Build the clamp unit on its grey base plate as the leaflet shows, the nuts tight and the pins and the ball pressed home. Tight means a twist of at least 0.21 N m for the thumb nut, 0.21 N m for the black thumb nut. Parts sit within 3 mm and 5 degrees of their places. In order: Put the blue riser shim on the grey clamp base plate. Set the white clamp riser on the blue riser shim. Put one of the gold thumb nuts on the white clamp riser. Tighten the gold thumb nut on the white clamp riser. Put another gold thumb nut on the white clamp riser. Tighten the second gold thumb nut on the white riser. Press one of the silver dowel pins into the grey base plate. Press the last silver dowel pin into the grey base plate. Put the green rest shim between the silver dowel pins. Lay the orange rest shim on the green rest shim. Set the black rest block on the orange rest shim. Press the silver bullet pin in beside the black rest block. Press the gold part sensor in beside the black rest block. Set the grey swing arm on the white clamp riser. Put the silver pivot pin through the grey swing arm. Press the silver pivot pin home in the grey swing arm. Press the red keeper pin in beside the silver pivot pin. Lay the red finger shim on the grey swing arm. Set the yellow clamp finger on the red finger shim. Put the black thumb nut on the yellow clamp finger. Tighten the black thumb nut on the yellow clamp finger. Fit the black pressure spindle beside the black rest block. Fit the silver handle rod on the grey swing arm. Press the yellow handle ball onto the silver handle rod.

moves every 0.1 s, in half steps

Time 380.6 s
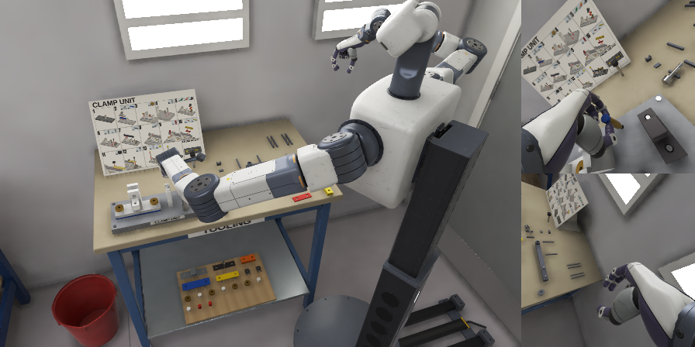C539 R585657608500600501415500553036t515521624i524572625m506572625r490540566l478539559e683629575 L430735522503600504531503405004t518467606i519441608m506455563r490457556l478458550e472665428

L500506502502500498500
L500502502
hold
hold
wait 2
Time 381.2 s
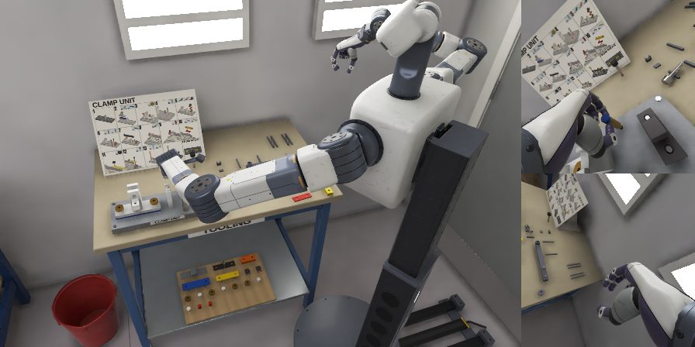C539 R585657608500600501415500553036t515521624i524572625m506572625r490540566l478539559e683629575 L430736523504600505531503405004t518467606i518441608m506455563r490457556l478458550e472665429

L500500500498500498500
L500504500
L500508500
L500512498
